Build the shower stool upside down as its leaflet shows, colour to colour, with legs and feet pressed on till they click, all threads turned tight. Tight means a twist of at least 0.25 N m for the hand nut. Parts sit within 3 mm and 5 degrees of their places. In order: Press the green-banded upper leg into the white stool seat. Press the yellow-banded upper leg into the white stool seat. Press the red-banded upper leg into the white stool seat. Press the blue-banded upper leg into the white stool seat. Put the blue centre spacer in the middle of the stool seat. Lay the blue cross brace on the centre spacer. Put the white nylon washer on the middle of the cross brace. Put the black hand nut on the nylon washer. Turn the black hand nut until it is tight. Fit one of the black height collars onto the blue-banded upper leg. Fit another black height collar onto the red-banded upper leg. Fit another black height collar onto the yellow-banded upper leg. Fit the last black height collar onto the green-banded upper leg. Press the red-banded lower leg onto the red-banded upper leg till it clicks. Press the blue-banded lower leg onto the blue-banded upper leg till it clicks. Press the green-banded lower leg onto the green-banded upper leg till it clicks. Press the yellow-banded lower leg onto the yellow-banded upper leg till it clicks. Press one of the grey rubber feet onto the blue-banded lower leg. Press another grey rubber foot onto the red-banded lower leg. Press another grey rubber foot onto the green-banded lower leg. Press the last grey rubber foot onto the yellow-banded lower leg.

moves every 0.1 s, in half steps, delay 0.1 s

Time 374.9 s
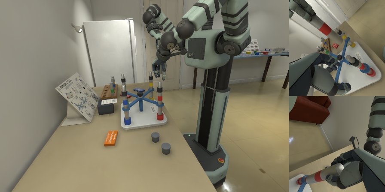C523 R525522458500600500551500414021t513521604i520554606m505556605r492536547e523462547 L520552430501600500542499409046t513490604i520431605m505432605r492467555e584463411

R543484460498482501500
R523492480498490501500
hold
R501498504499500498500
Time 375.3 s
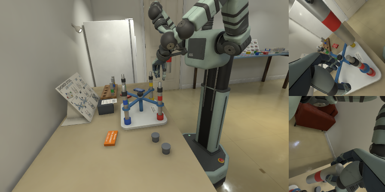C523 R535519448500600500562500422021t513521604i520554606m505556605r492536547e525461537 L520552430501600500542500409046t513490604i520431605m505432605r492467555e584463411

R501498504
B501500500
B508497499
B519493498
